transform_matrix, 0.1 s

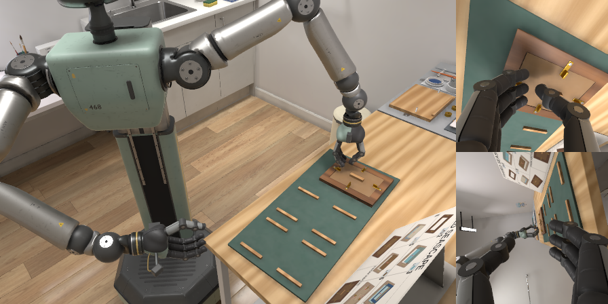R 436 237 139, -17 98 -10, 0 -11 -99, 49, tips 0 -34 145, 23 33 147, 0 33 147, -23 33 147. L 89 747 66, 13 2 -99, 42 90 7, 9, tips 0 14 145, 23 -13 147, 0 -12 147, -23 -13 147. Base. Camera 1032 339 904, -78 -1 -63, 3 100 -6
right matrix: 0.986 -0.003 -0.170 0.436 0.168 -0.107 0.980 0.237 -0.021 -0.994 -0.105 0.139; gripper: 0.049; thumb: 0.000 -0.034 0.145; index: 0.023 0.033 0.147; middle: 0.000 0.033 0.147; ring: -0.023 0.033 0.147
left matrix: -0.897 0.424 0.126 0.089 0.430 0.903 0.021 0.747 -0.105 0.073 -0.992 0.066; gripper: 0.009; thumb: 0.000 0.014 0.145; index: 0.023 -0.013 0.147; middle: 0.000 -0.012 0.147; ring: -0.023 -0.013 0.147
base: 0.000 0.000 0.000

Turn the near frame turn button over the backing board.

right matrix: 0.985 -0.003 -0.170 0.436 0.169 -0.107 0.980 0.237 -0.021 -0.994 -0.105 0.139; gripper: 0.050
left matrix: -0.631 0.766 0.122 0.088 0.769 0.638 -0.026 0.738 -0.098 0.077 -0.992 0.066; thumb: 0.000 0.013 0.145; middle: 0.000 -0.013 0.147
